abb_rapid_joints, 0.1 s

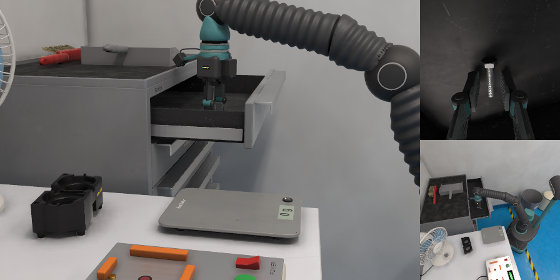R joints 59 21 57 0 102 6, 346 -474 112, 0 0 -100, -91 -42 0, 27. Torso joints 152. Camera 954 411 327, -54 -80 -24, -83 56 1
MoveAbsJ [58.9,20.9,57.0,-0.1,102.1,6.0], vmax, fine, tool0;
g_MoveTo 26.7;
Set_torso [151.6];

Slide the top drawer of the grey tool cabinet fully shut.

MoveAbsJ [58.9,21.9,50.4,0.0,106.3,4.9], vmax, fine, tool0;
